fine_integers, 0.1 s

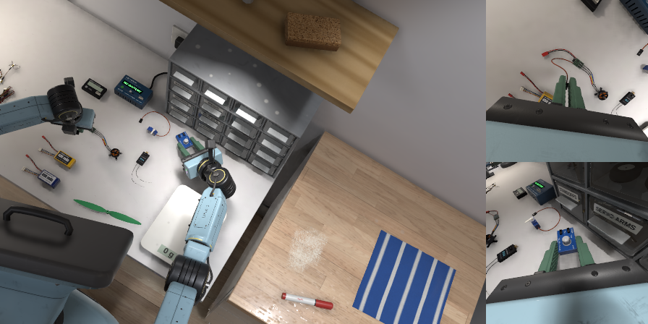R 649 35 15, 43 77 -48, 87 -49 -1, 33. L 496 310 65, 15 4 -99, 39 -92 2, 7. Camera 31 -223 1479, 41 5 -91, 49 -85 17
64918,3506,1503,-20135,-11688,-11862,3307,49644,30973,6517,-30582,-6298,-2386,700

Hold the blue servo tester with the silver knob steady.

64928,3478,1493,-20131,-11708,-11860,0,50144,31406,6783,-31037,-3910,-2523,0
